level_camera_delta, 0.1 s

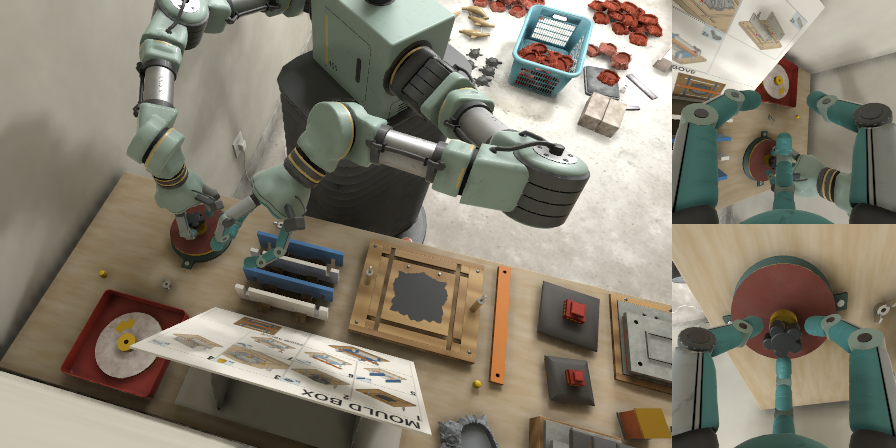R -286 783 463, 0 100 0, -83 0 -55, 48, tips 0 -32 146, 27 16 146, -28 16 146. L -143 585 300, -67 57 -48, -47 -82 -33, 52, tips 0 34 147, 30 -17 147, -29 -17 147. Base. Camera 856, 2 86 50, 100 -3 0

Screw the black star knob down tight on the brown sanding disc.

R500500500500498500501t500500500i500500500m500500500 L500500500500500500501t500501500i501500500m500500500 B500500500
